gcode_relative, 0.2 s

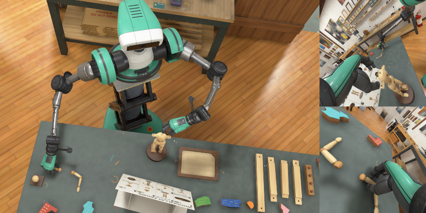R 309 -638 896, 0 0 -100, 76 -64 0, 12, tips 15 31 125, 24 59 126, 7 57 126, -10 40 66, -21 39 59. L 450 4 1237, -3 -26 -97, 12 96 -26, 44, tips 15 -17 124, 24 -76 125, 6 -77 126, -10 -41 66, -22 -39 60. Base. Camera 980 -490 2926, -36 27 -90, 41 91 11

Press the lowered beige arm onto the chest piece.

T1 G91 G1 X0.0 Y0.0 Z0.0 A0.0 B0.0 C0.0 S0.0
T1 M100 (thumb) 0.5 6.0 -2.3
T1 M100 (index) -0.3 -0.2 -1.1
T1 M100 (middle) 0.0 -1.5 -1.3
T1 M100 (ring) 0.3 -0.2 -2.1
T1 M100 (little) -0.1 0.0 -1.0
T2 G91 G1 X0.0 Y0.0 Z0.0 A0.0 B0.0 C0.0 S44.0
